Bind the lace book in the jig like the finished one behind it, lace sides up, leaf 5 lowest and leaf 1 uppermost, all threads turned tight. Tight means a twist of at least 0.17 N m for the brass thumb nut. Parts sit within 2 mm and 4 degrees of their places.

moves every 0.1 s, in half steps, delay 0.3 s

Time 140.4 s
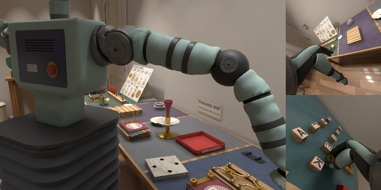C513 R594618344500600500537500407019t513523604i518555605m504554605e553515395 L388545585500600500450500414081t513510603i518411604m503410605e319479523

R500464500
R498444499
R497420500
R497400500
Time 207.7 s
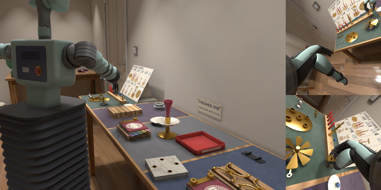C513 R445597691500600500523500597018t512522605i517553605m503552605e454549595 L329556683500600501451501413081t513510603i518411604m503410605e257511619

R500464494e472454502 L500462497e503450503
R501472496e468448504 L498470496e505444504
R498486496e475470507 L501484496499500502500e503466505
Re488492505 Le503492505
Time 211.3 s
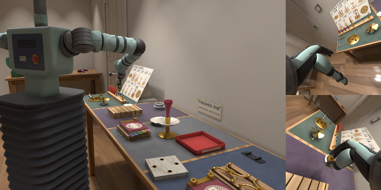C513 R459582651501600500479500598018t512522604i517553605m503552606e492507571 L329545683500600500451500413081t513510603i518411604m503410605e257494620

R521496394497438500500
R517498393499434502500
R513498394500430503500
R513500397499428502500
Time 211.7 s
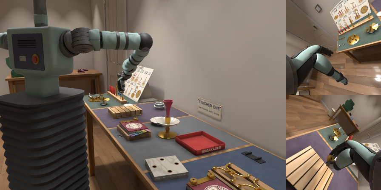C513 R464581628501600500441501581018t512522604i517553605m503552606e501500553 L329545683500600500451500413081t513510603i518411604m503410605e258494620

R512502401499426502500
R509504407499426502500
R508508412499426502500e500498484
R505508415499426502500
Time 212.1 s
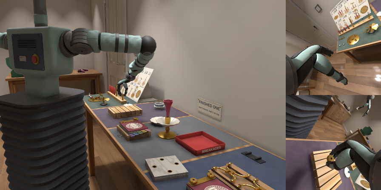C513 R468582605501600500409501540018t512522604i517553605m503552606e504504536 L330545683500600500451500413081t513510603i518411604m503410605e258493620

R505508422500424500500
R503512426498424499500
R502512430497426500500
R501512435497426500500
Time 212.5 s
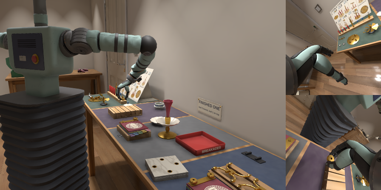C513 R470584586500600501401500486018t512522604i517553605m503552606e505504531 L329545683500600500451500413081t513510603i518411604m503410605e258493620

R502514440500426500500
R500516445500426500500e501502508
R501516448498424499500
R500516452498424499500
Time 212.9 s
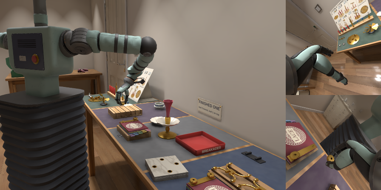C513 R470587571500600500424500435018t512522604i517553605m503552606e505505530 L329545683500600500451500413081t513510603i518411604m503410605e258493620

R500518457500426500500
R499520462500426500500
R498520466500426500500
R499518470498428499500
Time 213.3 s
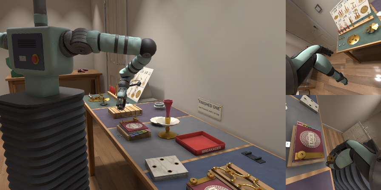C513 R471591561500600500471500404018t512522604i517553605m503552606e504507532 L329545683500600500451500413081t513510603i518411604m503410605e258493620

R500520476498428499500
R500520482500434500500
R498514487500450500500
R498506490500468500500
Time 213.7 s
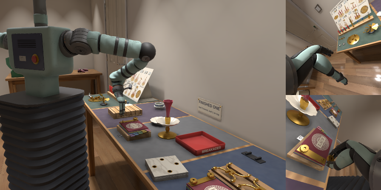C513 R471596554500600500527500404018t512522604i517553605m503552606e504512533 L329545683500600500451500413081t513510603i518411604m503410605e258493620

Rt500509498i500493498
Rt500508498i500494498m500496498
R500498497
hold
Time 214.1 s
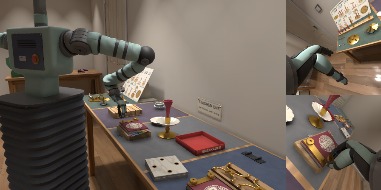C513 R471599552500600499557500418018t512522604i517553605m503552606e503516534 L329545683500600500451500413081t513510603i518411604m503410605e258493620

Rt500509498
hold
hold
R498500499
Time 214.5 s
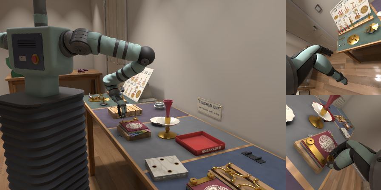C513 R471599552500600499557500418018t512521604i518553605m503551605e503516533 L329545683500600500451500413081t513510603i518411604m503410605e258493620

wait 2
R504502501501498498500
R509506505504498498500
R509508505
R507508504501500498500
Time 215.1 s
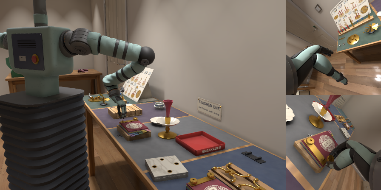C513 R470599552500600499557500418018t512521604i518553605m503551605e503517534 L329545683500600500451500413081t513510603i518411604m503410605e258493620

R504506501
R501502498
R500502497
R500504497
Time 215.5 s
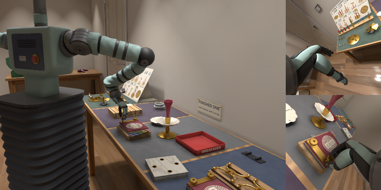C513 R472601553501600501557500418018t512521604i518553605m503551605e503518533 L329545683500600500451500413081t513510603i518411604m503410605e258493620

R498504499
R498504499
R500504497
hold
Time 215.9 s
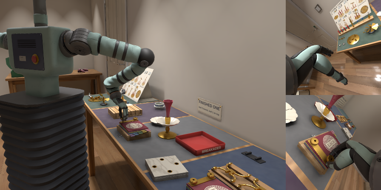C513 R473603553501600501557500418018t512521604i518553605m503551605e502519533 L329545683500600500451500413081t513510603i518411604m503410605e258493620

hold
R501500498500512503500t501512497i500494498m501497499
R501500498500522503500t501513497i499492498m501496499
R501498498499530502500
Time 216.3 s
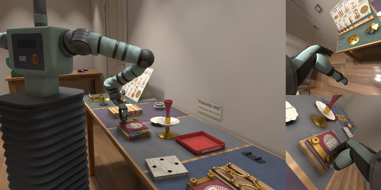C513 R472604553501600501557500418018t512521604i518553605m503551605e502519534 L329545683500600500451500413081t513510603i518411604m503410605e258493620

R500498497499538502500t502515496i499491497m500495498
R500500497500556500500t503517495i500490496m500494497
R500500497500574500500t503515496i500491497m500495498
R500500497500588500500i500492497
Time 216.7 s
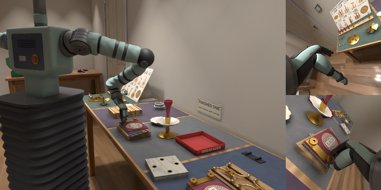C513 R472604553500600500545500411018t511522604i517552605m504552606e502519533 L329545683500600500451500413081t513510603i518411604m503410605e258493620

R500498497500598500500t503516496i499491497
R500498497500602500500t504518495i499490497m500494498
R500500497502604501500t504519494i499489496
R501500498502604501500m501493497
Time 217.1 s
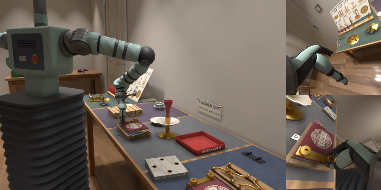C513 R472604553500600500492500400017t511522604i518552605m503552605e503516530 L329545683500600500451500413081t513510603i518411604m503410605e258493620

R501500498500604500500
R500498497500602500500
R500500497502602501500
R501500498503604500500
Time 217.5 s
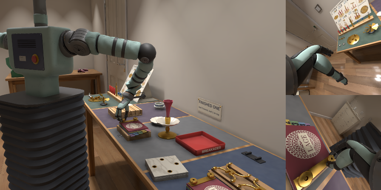C513 R472604553500600500424500435017t512523604i518552605m503552605e503512520 L329545683500600500451500413081t513510603i518411604m503410605e258493620

R501498498501604498500
R500500497500602500500
R501500498502604501500
R501498498502604501500
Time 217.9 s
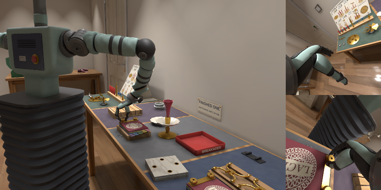C513 R472604553500600500400500508017t512523604i518553605m504552605e502507507 L329545683500600500451500413081t513510603i518411604m503410605e258493620

R501498498500602500500
R500500500500602500500
R500500500500604500500e488514474
R500500500500604500500
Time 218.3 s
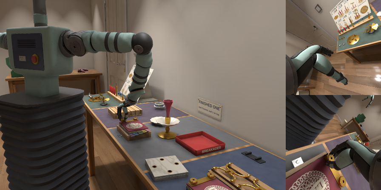C513 R472604554499600500436499577017t513523604i519553605m504552605e498501497 L329545683500600500451500413081t513510603i518411604m503410605e258493620

R501500498500602500500
R501498498501602498500
R500500500501604498500
R500500500500602500500
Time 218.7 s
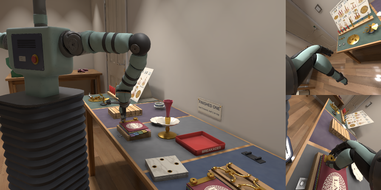C513 R472604554499600500519500598017t513523604i519553605m504552605e496505491 L329545683500600500451500413081t513510603i518411604m503410605e258493620

R501498498500602500500
R501500498498602499500
R500500500498602499500
R500500500500604500500
